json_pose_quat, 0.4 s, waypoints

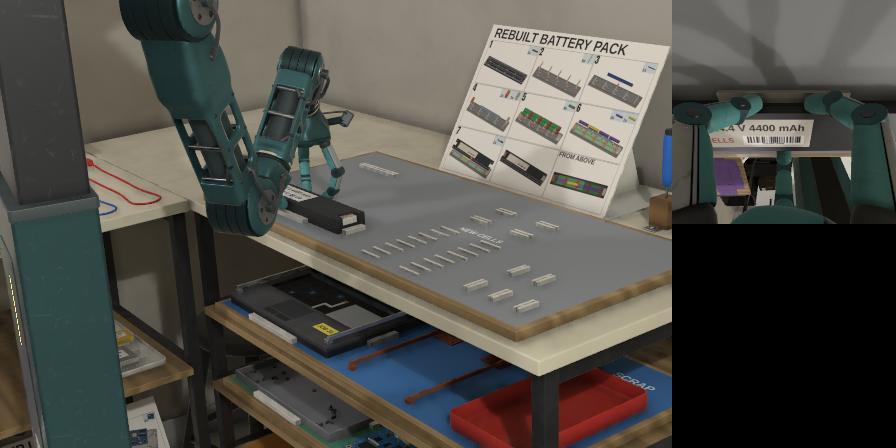R 356 275 38, -1 -1 -100, -32 -95 2, 61, tips 0 -34 150, 28 16 150, -43 25 152. Base. Camera -285 -1431 594, 36 88 -32, 92 -39 -6
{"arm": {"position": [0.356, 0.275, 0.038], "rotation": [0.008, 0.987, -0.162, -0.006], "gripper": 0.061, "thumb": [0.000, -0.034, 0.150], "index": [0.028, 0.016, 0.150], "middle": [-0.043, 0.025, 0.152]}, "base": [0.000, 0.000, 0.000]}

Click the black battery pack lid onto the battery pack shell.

{"arm": {"position": [0.357, 0.275, 0.037], "rotation": [0.008, 0.987, -0.163, -0.004], "gripper": 0.085, "thumb": [0.000, -0.052, 0.152], "index": [0.045, 0.026, 0.152], "middle": [-0.045, 0.025, 0.153]}}
